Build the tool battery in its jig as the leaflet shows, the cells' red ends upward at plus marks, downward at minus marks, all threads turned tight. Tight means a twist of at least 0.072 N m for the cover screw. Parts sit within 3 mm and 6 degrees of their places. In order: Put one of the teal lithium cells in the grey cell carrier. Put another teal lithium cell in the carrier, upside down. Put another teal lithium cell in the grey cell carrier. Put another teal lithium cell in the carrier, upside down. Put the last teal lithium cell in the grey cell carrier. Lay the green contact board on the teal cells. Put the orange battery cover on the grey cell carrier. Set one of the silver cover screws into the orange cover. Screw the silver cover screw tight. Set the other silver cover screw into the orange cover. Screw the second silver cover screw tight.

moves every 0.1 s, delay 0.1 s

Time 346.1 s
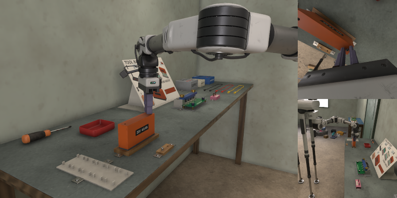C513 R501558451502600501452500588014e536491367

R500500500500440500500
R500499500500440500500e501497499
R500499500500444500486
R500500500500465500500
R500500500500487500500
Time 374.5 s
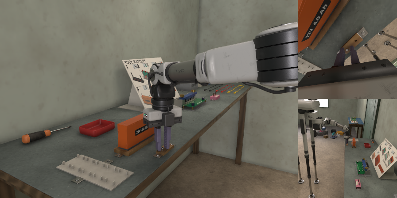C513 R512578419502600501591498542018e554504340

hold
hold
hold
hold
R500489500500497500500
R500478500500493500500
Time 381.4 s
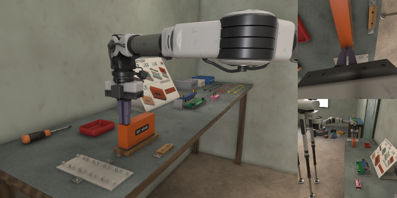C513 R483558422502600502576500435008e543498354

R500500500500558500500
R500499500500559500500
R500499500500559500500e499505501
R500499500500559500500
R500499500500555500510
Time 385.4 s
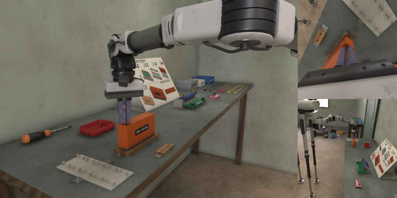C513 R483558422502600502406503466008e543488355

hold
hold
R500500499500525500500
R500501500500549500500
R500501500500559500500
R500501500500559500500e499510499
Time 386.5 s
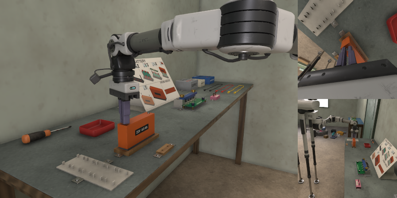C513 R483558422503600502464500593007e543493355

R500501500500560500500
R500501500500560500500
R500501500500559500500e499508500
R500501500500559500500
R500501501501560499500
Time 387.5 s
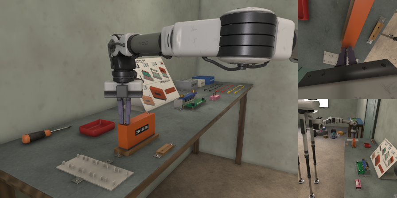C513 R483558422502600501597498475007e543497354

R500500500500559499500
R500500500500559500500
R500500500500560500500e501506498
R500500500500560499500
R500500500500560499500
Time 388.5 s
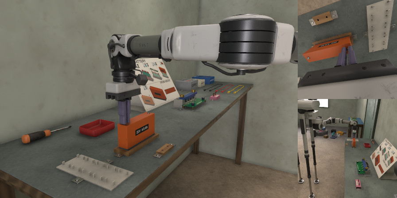C513 R483558422502600502441502419008e543499354

hold
hold
R500500500500496500500
R500500500500476500500
R500500500500454500500
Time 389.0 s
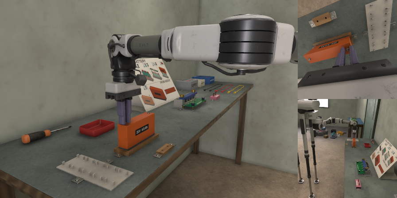C513 R483558422502600502445502416014e543499354

R500500500500442500500
R500500500500440500500
R500500500500440500500e500501500
R500500500500441500500
R500500500500441500500
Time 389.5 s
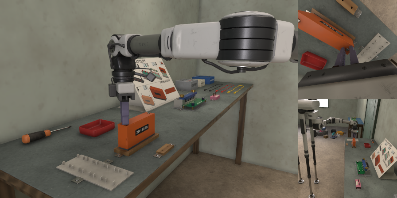C513 R483558422502600501545500411014e543498354

R500500500500440500500
R500500500500440500500
R500500500500440500500
R500500501500440501500
R500500500500440501500
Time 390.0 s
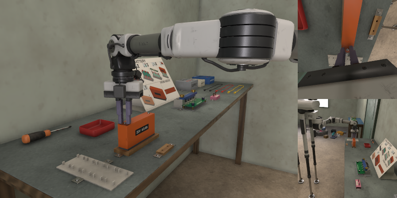C513 R483558422503600502600497499014e543496354

R500500500500441500500
R500500500500441500500
R500500500500440500500
R500500500500440500500e500499500
R500500500500440500500
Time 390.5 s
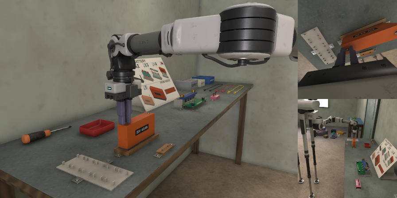C513 R483558422502600502546498589014e543495355

R500500500500440500500
R500500500500441500500
R500500500500441500500
R500500500500440500500
R500499500500440501500
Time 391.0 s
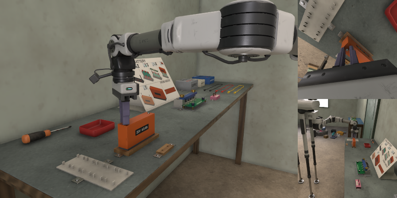C513 R483558422503600502443500582014e543492355

R500499500500440501500
R500500499500440500500
R500500499500440499500
R500500500500445500486e500497501
R500500500500465500500
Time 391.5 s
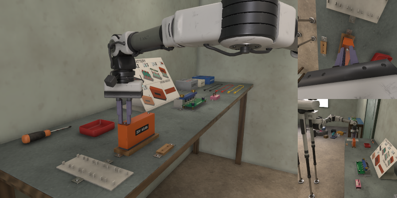C513 R483558422502600502401502487014e543489355

R500500500500486500500
hold
hold
hold
hold
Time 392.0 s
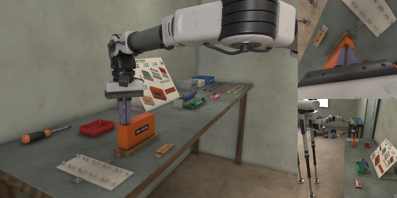C513 R483558422502600502406502466007e543489355

hold
R499500500500525500500
R499501501500549500500
R500501501500559500500
R500501501500560500500
R500501500500560500500
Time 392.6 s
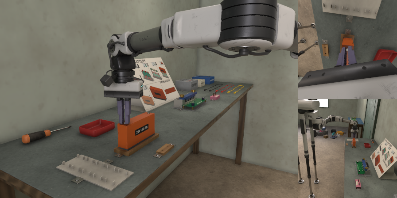C513 R483558422502600502410501543007e543491355

R500501500500560500500
R500501500500560500500e500509498
R500501501500560500500
R500501501500559499500
R500501500500559499500
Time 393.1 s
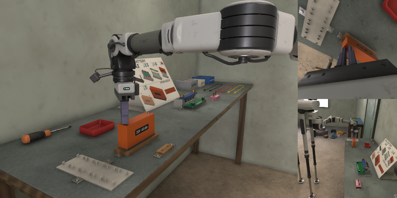C513 R483558422502600501496499600007e543494355

R500501500500560500500
R500501500501560500500
R500501500500560500500
R500501500500560500500
R500501500500560500500e500508499
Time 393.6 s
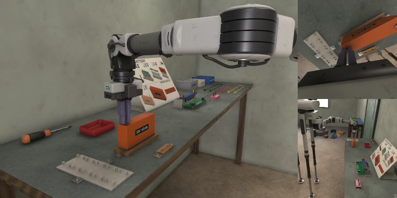C513 R483558422502600502587497549007e543495354

R500500500500559499500
R500500500500559499500
R500500500500560500500
R500500500500560500500
R500500500500560500500
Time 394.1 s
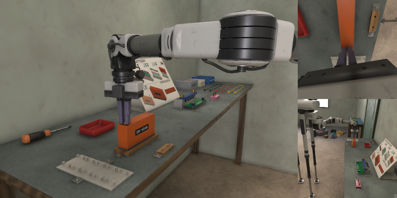C513 R483558422502600502583499445007e543498354

R500500500500560500500
R500500500500560500500
R500500500500560500500
R499500500500560500500
R499500500500559500500
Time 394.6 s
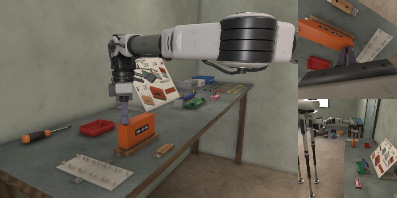C513 R483558422502600502489502401007e543498354

R500500500500555500510e499505501
R500500500500536500507
hold
hold
hold
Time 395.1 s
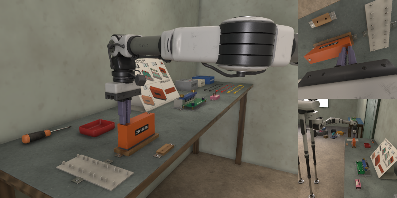C513 R483558422502600502440503420015e543500354

hold
R500500500500496500500
R500500500500476500500
R500500500500454500500
R500500500500443500500
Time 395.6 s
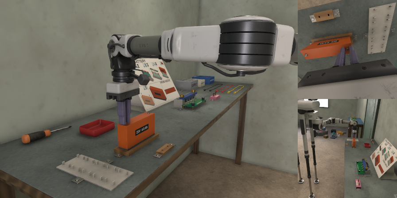C513 R483558422502600502470502405014e543499354

R500500500500441500500
R500500500500440500500
R500501500500440500500
R500501500500440500500
R500500500500440500500e499500501
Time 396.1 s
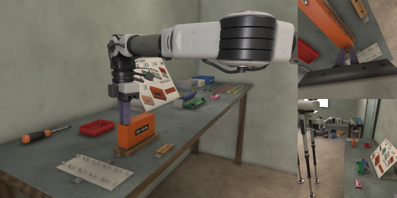C513 R483558422502600502571499430014e543497354

R500499500500440500500
R500500500500440500500
R500500500500441500500
R500500501500441500500
R500500500500440500500
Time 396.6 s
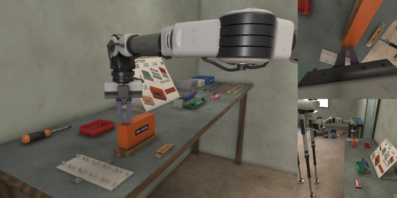C513 R483558422503600502595497530014e543496355

R500500500500440500500
R500500500500440500500
R500500500500440500500
R500500500500440500500e500498500
R500500500500441500500
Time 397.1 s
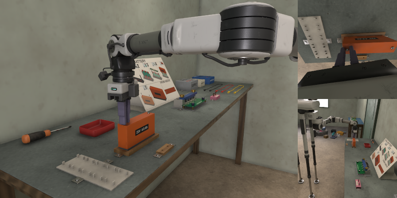C513 R483558422503600502516497599014e543494355

R500500500500441500500
R500500500499440500500
R500500500499440500500
R500500500500440500500
R500500500500440500500e501498499
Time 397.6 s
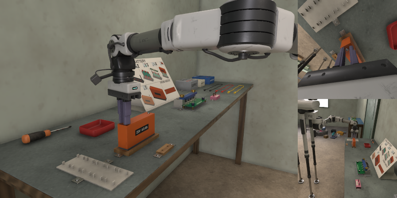C513 R483558422502600502420501560014e543492355

R500500499500441500500
R500500500500441500500
R500500500500444500486
R500499500500464500500
hold
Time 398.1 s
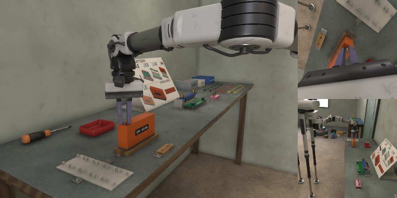C513 R483558422502600502405503469009e543489355

R500500500500498500500
hold
hold
R500500500500525500500
R500501500500549500500
R500501500500559500500
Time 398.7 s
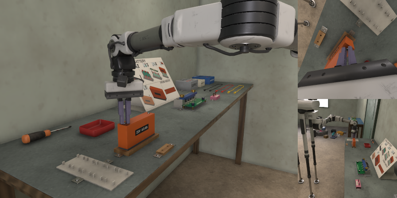C513 R483558422502600502400502491007e543490355

R500501500500559500500
R499501500500559500500
R499501500500559500500e500508499
R500501500500560500500
R500501500500560500500
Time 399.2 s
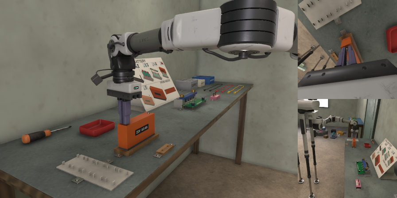C513 R483558422503600502445500583007e543493355

R500501500500560500500
R500501500500560500500
R500501500500560500500
R500501500500559500500
R500501501500559500500
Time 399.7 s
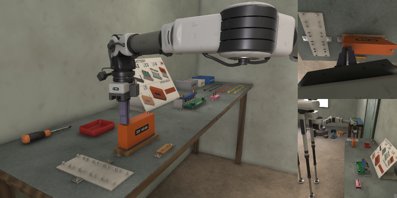C513 R483558422502600502549498587007e543495354

R500501501500560500500e500507499
R500501501500560500500
R500501501500560500500
R500501501500560500500
R500501501500559500500
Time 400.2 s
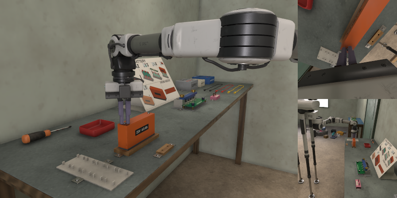C513 R483558422502600501600498496007e543497354

R500500501500559499500
R500500501500560499500
R500500501500560500500
R500500500500560500500e501506498
R500500500500560500500
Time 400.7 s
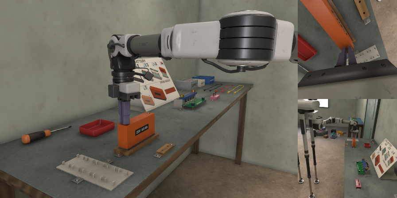C513 R483558422502600501543500410007e543499354

R500500500500559500500
R500500500500559500500
R500500500500556500510
R500500500500536500507
hold
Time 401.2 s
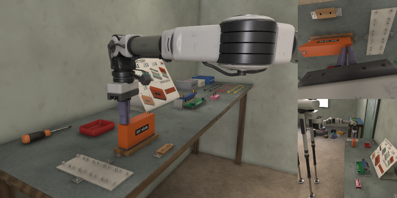C513 R483558422502600502444503417007e543499354

hold
R500500500500496500500
R500500500500476500500
R500500500500454500500
R500500500500442500500
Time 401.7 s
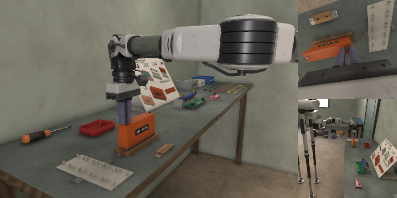C513 R483558422502600502461503408014e543499354

R500500500500440500500
R500500500500440500500e500503500
R500500500500441500500
R500501500500441500500
R500500500500440500500
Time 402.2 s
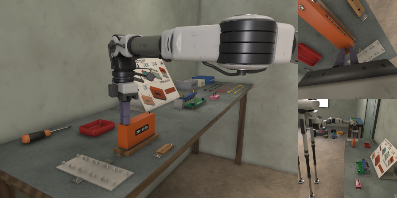C513 R483558422502600501563500422014e543499354

R500500500500440500500
R500500500500440500500
R500500500501440500500
R500500500501440500500
R500500500500441500500
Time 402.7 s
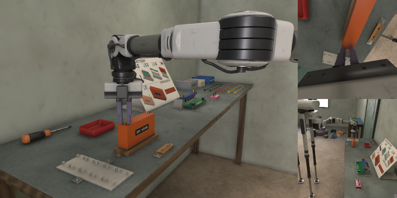C513 R483558422502600502598497521014e543497354

R500499500500441500500
R500500500500440500500
R500500500500440500500
R500500500500440500500
R500500500500440500500
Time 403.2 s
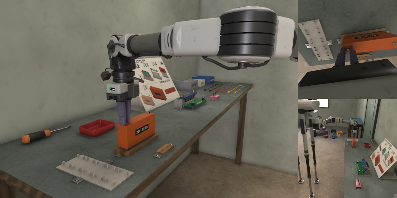C513 R483558422502600502526497596014e543495354

R500500500500440500500
R500500500500441500500
R500500500500441500500
R500501500500440500500
R500501500500440500500
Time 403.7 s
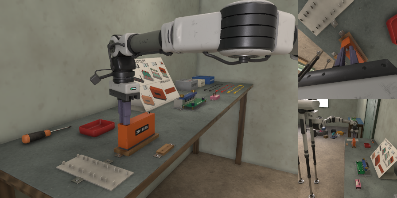C513 R483558422502600502426500568014e543493355

R500500500500440500500
R500500500500440500500
R500501499500445500486
R500501499500465500500
R500501500500486500500
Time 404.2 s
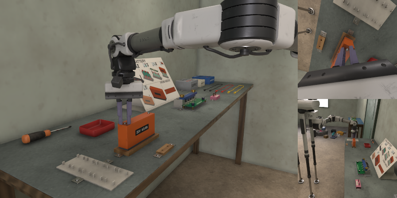C513 R483558422502600502404502472014e543490355

hold
hold
hold
R499501501500525500500
R499502501500550500500
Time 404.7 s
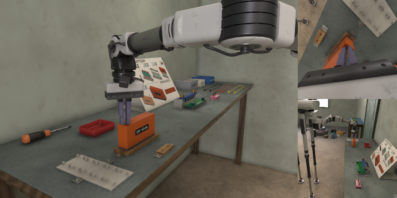C513 R483558422502600502402502478008e543490355

R500502501500560500500
R500502501500561500500
R500502501500561500500e500509499
R500502501500561500500
R500502501500561500500
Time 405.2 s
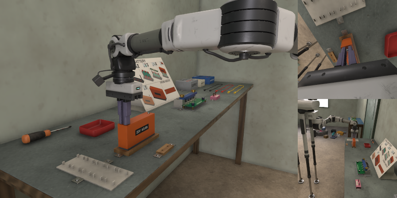C513 R483558422502600502435500576008e543493355

R500502501500561499500
R501502501500561499500
R501502500500561500500
R501502500500561500500
R501502500500561500500
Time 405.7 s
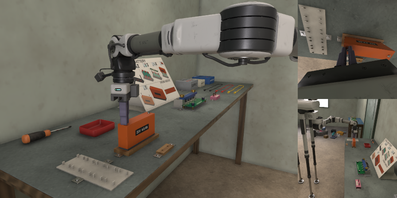C513 R483558422502600502538498592008e543495354

R500502500500561499500e500508499
R500502500500562499500
R500502500500562500500
R500502500500561500500
R500502499500561500500
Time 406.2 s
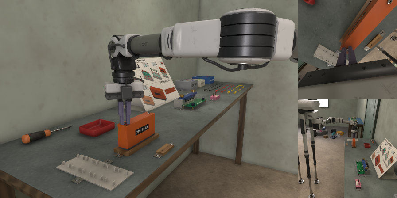C513 R483558422502600502600498509008e543497354

R500502499500562500500
R500502500500562500500
R500502500500561500500e499506501
R500502500500561500500
R499502499500561500500
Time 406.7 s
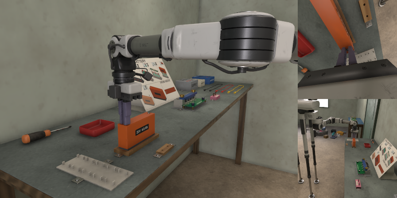C513 R483558422502600502553500415008e543499354

R499502500500562500500
R499502500500562500500
R500502500500561500500
R500502500500557500500
R500502500500537500500
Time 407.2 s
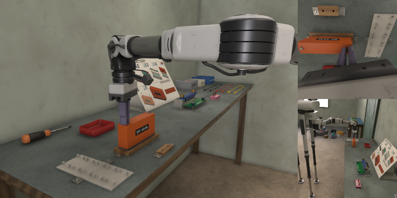C513 R483558422502600502451503413008e543499354

R500502500500515500500
hold
hold
R500500500500500500500
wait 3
R500500500500500500510
R500500500500500500507
hold
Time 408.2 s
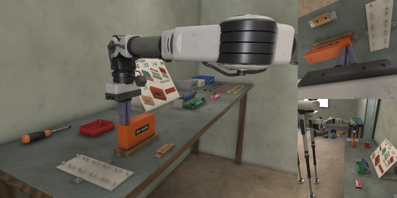C513 R483558422502600502440503420008e543499354

hold
hold
R500491500500501501500
R500480500500501503500
R500465500501500508500
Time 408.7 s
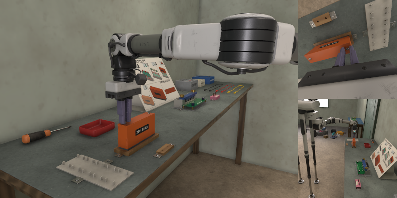C513 R483554422500600502440501420015e543497354

R501455500502500514500
R502447500503500519500
R503442500503500522500
R505445500503499519500
R507451499503499514500
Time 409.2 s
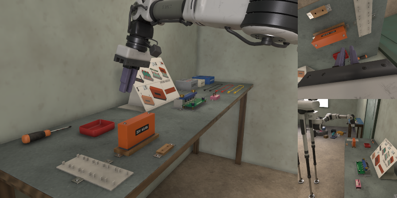C513 R484527421468594506443485419015e553484344

R508461499502500508500
R510469499
R510484499500500501500
R509498499e503502496
R505504499
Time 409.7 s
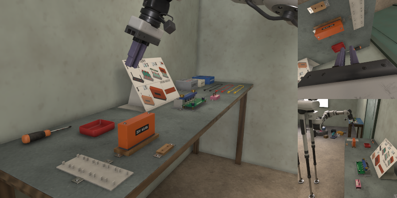C513 R489514421460591507445482419015e558478341

hold
hold
hold
hold
hold
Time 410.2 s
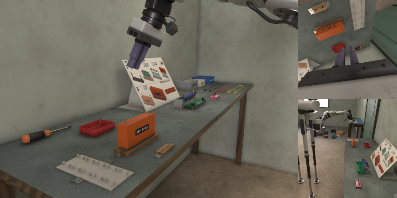C513 R489515420460591507445482419015e558479341

hold
hold
hold
hold
